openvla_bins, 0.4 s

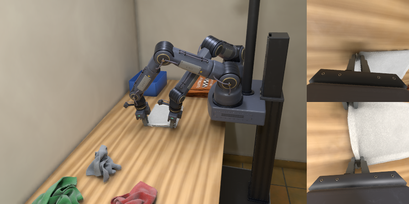R 108 133 1602, -8 75 66, 26 -62 74, 15. L -43 126 1640, 22 78 58, 25 -62 74, 15. Base. Camera 809, -5 -91 -41

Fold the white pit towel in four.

129 127 130 128 128 128 16 128 127 129 130 128 127 15 128 128 128
